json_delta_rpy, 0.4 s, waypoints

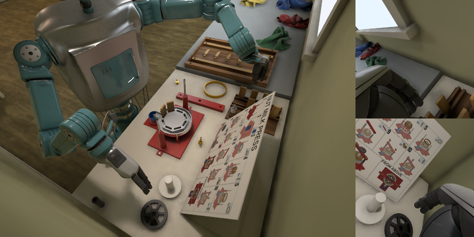R 587 -218 934, 0 0 -100, 98 17 0, 96, tips 15 -12 123, 21 105 125, 4 106 125. L 618 393 959, 20 -1 -98, 0 -100 1, 19, tips 15 -30 125, 21 -64 126, 4 -64 125. Base. Camera 862 -243 1482, -49 39 -78, 68 73 -6

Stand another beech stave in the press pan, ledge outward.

{"right": {"position": {"x": 0.0, "y": -0.1, "z": -0.2}, "thumb": {"thumb_x": 0.1, "thumb_y": -0.1, "thumb_z": 0.0}, "index": {"index_x": 0.0, "index_y": 1.3, "index_z": -0.5}, "middle": {"middle_x": 0.2, "middle_y": 0.2, "middle_z": 0.1}}, "left": {"position": {"x": 38.6, "y": 54.5, "z": -69.5}, "rotation": {"roll": 0.3, "pitch": -2.6, "yaw": 19.5}, "grip": 0.21, "thumb": {"thumb_x": -0.4, "thumb_y": 0.5, "thumb_z": 0.0}, "index": {"index_x": 0.0, "index_y": -0.4, "index_z": 0.0}, "middle": {"middle_x": 0.0, "middle_y": 0.4, "middle_z": 0.0}}, "base": {"forward": -0.1, "left": 0.1, "turn_left": 0.0}}
